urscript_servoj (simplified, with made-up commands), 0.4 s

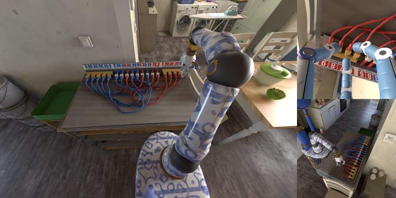R joints 31 25 22 79 -10 64 -89, 592 -144 209, 23 -4 -97, 17 99 0, 28, tips 0 -22 147, 19 11 147, -19 11 147. Torso joints 495. Base. Head -4 53. Camera 14 146 651, 60 -4 -80, -7 -100 0
servoj([0.5448, 0.4327, 0.3866, 1.3829, -0.1695, 1.1176, -1.5522])
rq_move(204)
set_thumb([0.000, -0.022, 0.147])
set_index([0.019, 0.011, 0.147])
set_middle([-0.019, 0.011, 0.147])
set_torso([0.495])
set_base([0.000, 0.000, 0.0000])
set_head([-0.0696, 0.9253])

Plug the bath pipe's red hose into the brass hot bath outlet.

halt
